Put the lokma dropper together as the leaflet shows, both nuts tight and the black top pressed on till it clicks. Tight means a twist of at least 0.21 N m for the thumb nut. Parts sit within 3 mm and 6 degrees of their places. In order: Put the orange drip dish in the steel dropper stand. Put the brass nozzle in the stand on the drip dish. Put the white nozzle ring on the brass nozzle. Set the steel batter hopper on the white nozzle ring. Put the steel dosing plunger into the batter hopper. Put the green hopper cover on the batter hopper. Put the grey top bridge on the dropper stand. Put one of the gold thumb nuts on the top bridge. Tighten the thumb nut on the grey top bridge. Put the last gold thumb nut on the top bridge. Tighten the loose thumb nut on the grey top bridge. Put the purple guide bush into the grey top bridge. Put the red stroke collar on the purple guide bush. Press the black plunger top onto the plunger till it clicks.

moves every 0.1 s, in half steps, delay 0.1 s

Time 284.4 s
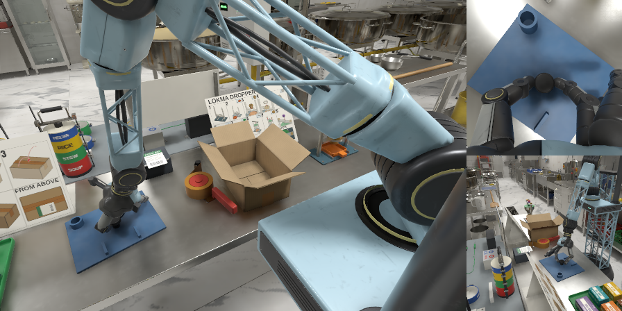C535 R396658393456588517535499593033t500471675i530619662m500527677r470619662e467493348

R500474500t500520493i500492506r500492506
R500472500i500492505r500492505
R502478500i500492505r500492505
R500486500i500492505r500492505
R500490500i500492505r500492505
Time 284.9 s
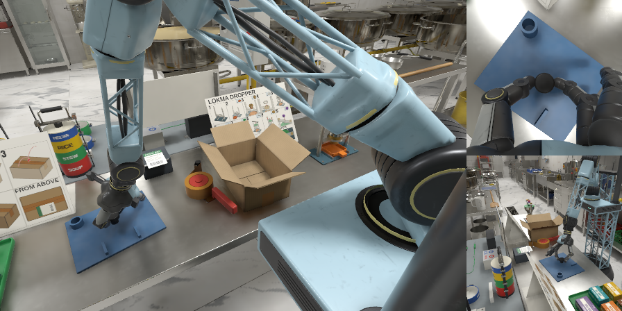C535 R396653393456588517536499593033t500471675i530608669m500527677r470608670e470489349

Ri500492504r500493504
hold
Ri500495502
hold
Ri500497501r500498501
hold
R502496501
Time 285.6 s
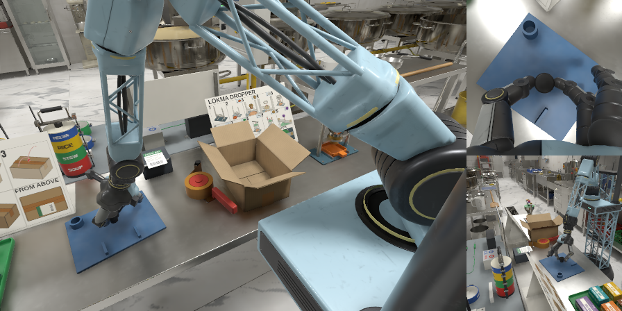C535 R396652393456588517535499593033t500471675i530595676m500527677r470598675e471488350

R509482504
R521466509
R544452520e541454515
R565444531500502500500e554444518
R584436539500506498500e563434515
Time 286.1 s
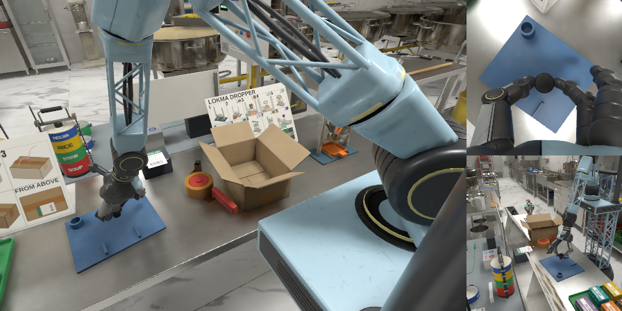C535 R403644396456588517536499593033t500471675i530594676m500527677r470597676e479479352

R593428543501512498500e572430509
R595426545503516495500e578428506
R595428545504516493500e582432509
R595426545504516493500
R595428545502518493500
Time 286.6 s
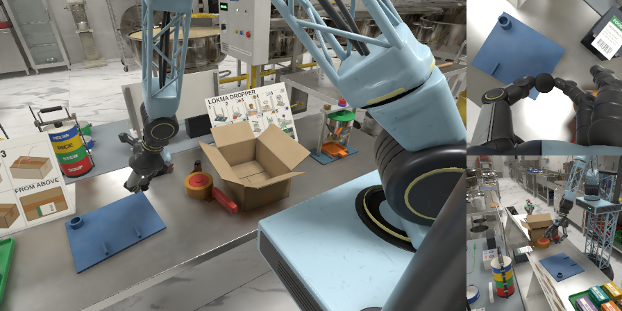C535 R428625408461589525546496589033t500471675i530594676m500527677r470597676e499461353

R591434544501518494500
R587442543499516494500
R587450543499516494500
R589456542499516494500e585468520
R591462544496518493500e578472514
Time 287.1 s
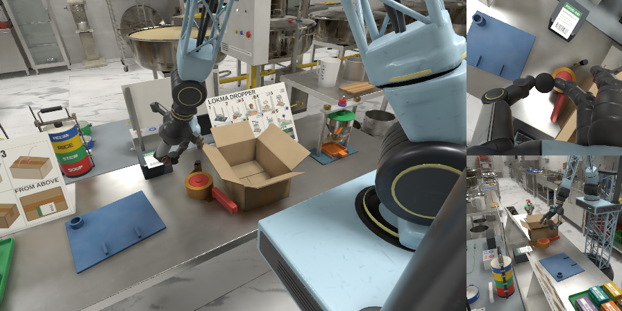C535 R452609419469590530559493580033t500471675i530594676m500527677r470597676e524448359

R601466549492520494500e575476510
R610472553491522496500e570480508
R619476557491526496500e563482505
R617480558491526496500e550486502
R612486555491524498500e537492499
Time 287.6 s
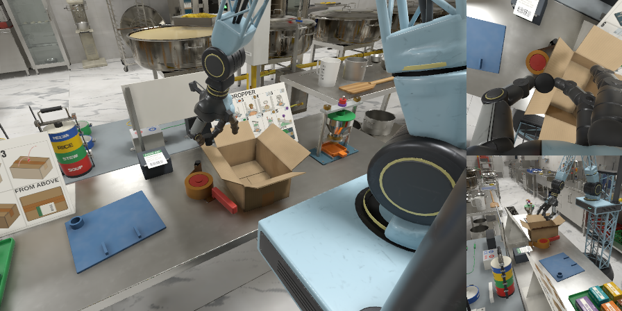C535 R481601432479593529574496567033t500471675i530594676m500527677r470597676e542443360

R610488553494524499500e535494500
R612488555494526501500e538494505
R615488556496526501500e541496508
R615488556498526500500
R617486556500526502500
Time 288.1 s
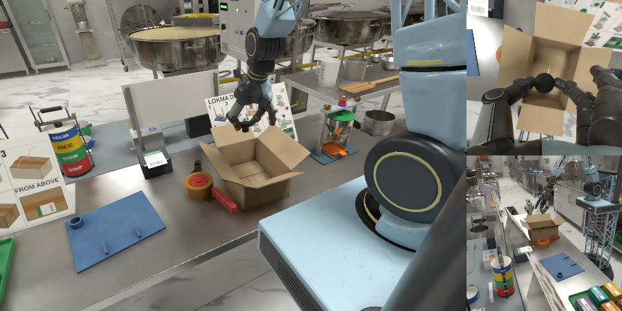C535 R511598446484595528588500548033t500471675i530594676m500527677r470597676e553441361

R617486556502528501500
R616488554502528501500
R614488554504526501500
R616488554506524501500
R616488554508524500500
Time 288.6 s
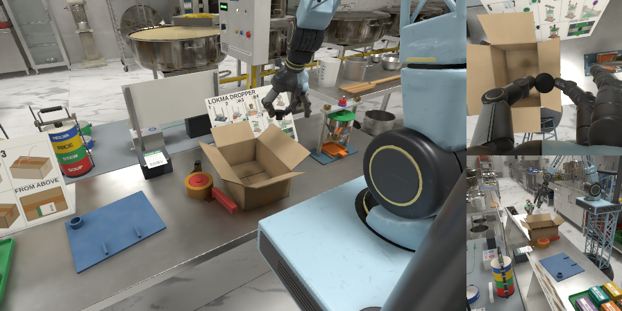C535 R543594460489594533597502526033t500471675i530594676m500527677r470597676e562441364

R614488554508524500500
R614488554508524498500
R616488554510524498500
R616488554510522498500
R614488552510520498500
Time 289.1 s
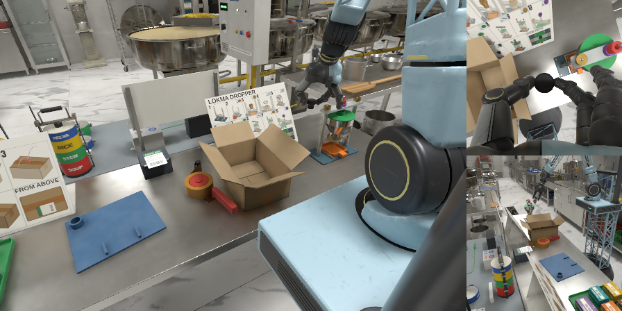C535 R571591473496591541600501506033t500471675i530594676m500527677r470597676e568442368

R609488551510518498500
R600490547508518498500
R581490538504520499500
R559492529501522498500
R538494520501518498500
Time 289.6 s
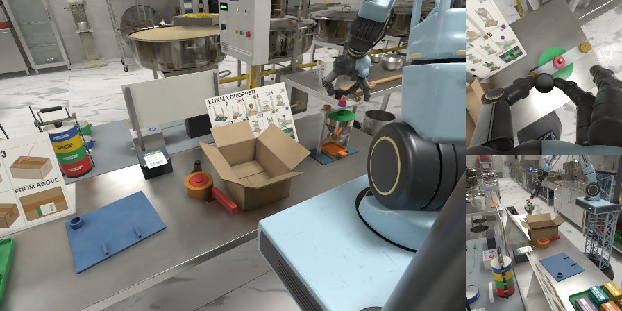C535 R601588487505589546599501487033t500471675i530594676m500527677r470597676e574446376

R524496513501512498500
R520498507
R510500506500504500500
R505500503
hold
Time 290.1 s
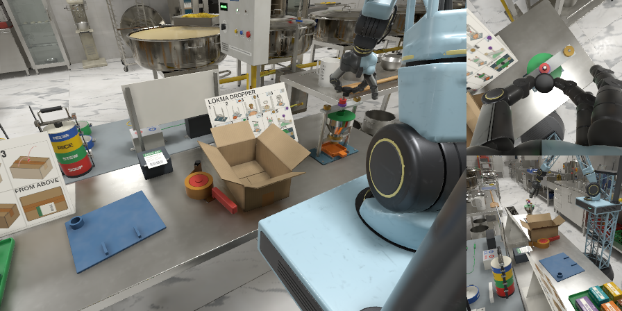C535 R606588489510588546598500479033t500471675i530594676m500527677r470597676e573446378

hold
R500500502
R501502512
R504506524
R506508532501500498500
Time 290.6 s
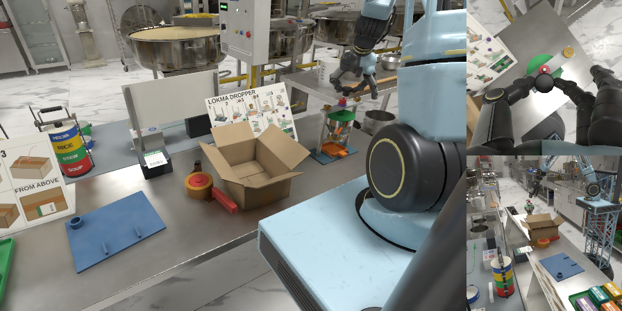C535 R607588492510588546598500478033t500471675i530594676m500527677r470597676e573448381

R508508531
R504506526
R504510517
R502512510
R501512504
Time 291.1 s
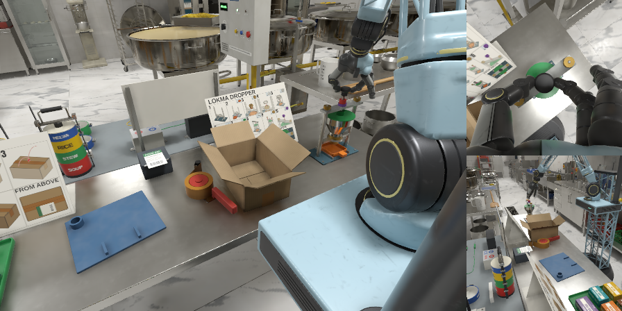C535 R608591498511588546598499478033t500471675i530594676m500527677r470597676e573450386

R500514500
R500516500
R500512500
Rm500468487r500499500
hold
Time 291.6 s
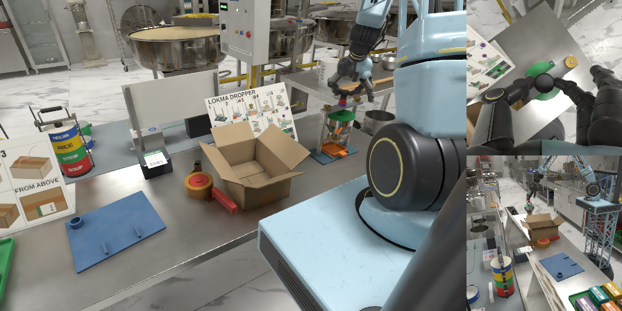C535 R608594498511588546598499478033t500471675i530594676m500527677r470597676e574451388

hold
R500504500r500498500
R500506500
R500510500
R500512500
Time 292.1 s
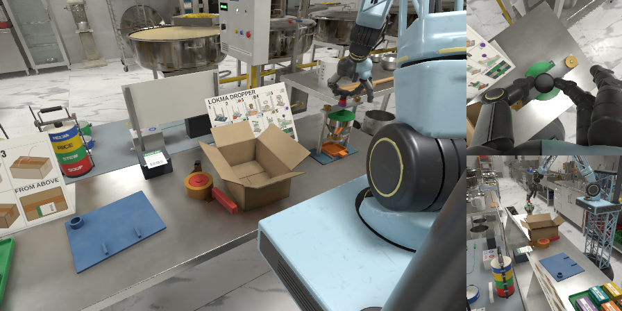C535 R608594498511588546598499478033t500471675i530594676m500527677r470594676e574452388

R500516500
R498518500
hold
hold
hold
